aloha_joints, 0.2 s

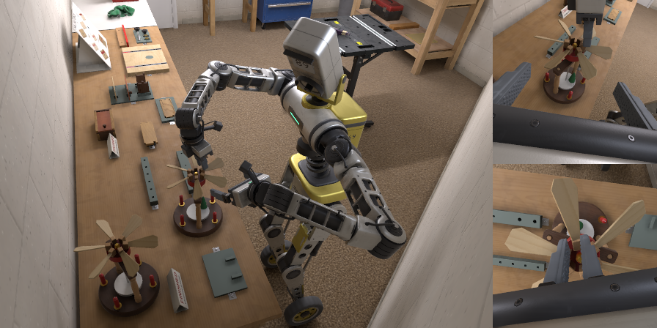R joints 107 -1 -98 62 -63 100 -139, 447 29 260, -21 -8 -98, -36 93 0, 16. L joints 47 84 -31 117 133 -57 137, 404 217 337, 32 -82 -47, -93 -36 0, 110. Torso joints 466. Base. Camera 636 944 1101, -26 -70 -67, -95 31 5
[0.814, 1.463, -0.536, 2.050, 2.319, -0.992, 2.383, 1.00, 1.863, -0.013, -1.711, 1.076, -1.097, 1.753, -2.427, 0.14, 0.466, 0.000, 0.000, 0.000]

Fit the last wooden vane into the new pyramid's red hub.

[0.815, 1.462, -0.536, 2.051, 2.316, -0.992, 2.387, 1.00, 1.916, 0.028, -1.696, 1.108, -1.071, 1.787, -2.328, 0.51, 0.466, 0.000, 0.000, 0.000]
